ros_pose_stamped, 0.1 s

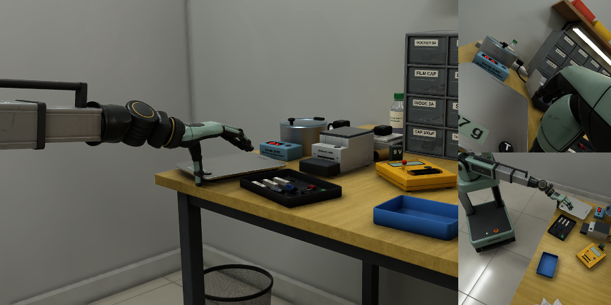R 584 600 44, 45 29 -85, 71 46 53, 96, tips 15 -24 118, 21 106 124, 4 106 125, -13 107 122. Camera 709 -728 364, -8 97 -22, 100 8 -4
pose: {position: {x: 0.5839, y: 0.6005, z: 0.0438}, orientation: {x: 0.461, y: 0.843, z: 0.244, w: 0.132}}
gripper: {position: 0.0960}
thumb: {thumb_x: 0.0152, thumb_y: -0.0242, thumb_z: 0.1176}
index: {index_x: 0.0211, index_y: 0.1057, index_z: 0.1242}
middle: {middle_x: 0.0040, middle_y: 0.1063, middle_z: 0.1253}
ring: {ring_x: -0.0125, ring_y: 0.1067, ring_z: 0.1216}

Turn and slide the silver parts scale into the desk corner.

pose: {position: {x: 0.5871, y: 0.6025, z: 0.0435}, orientation: {x: 0.459, y: 0.842, z: 0.249, w: 0.136}}
thumb: {thumb_x: 0.0132, thumb_y: 0.0038, thumb_z: 0.1266}
